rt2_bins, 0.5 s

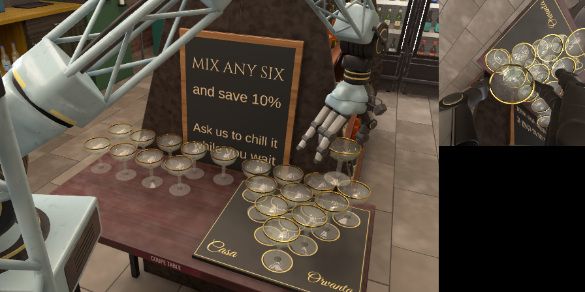R 544 -639 250, 0 0 -100, -41 91 -1, 79, tips 0 -52 176, 30 95 176, 0 50 178, -30 108 170. Base. Camera -348 -346 721, 88 3 -48, 4 -100 2

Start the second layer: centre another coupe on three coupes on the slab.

0 128 127 109 126 128 128 148 128 128 128 128 128 128 128 128 128 128 128 128 128 128 128
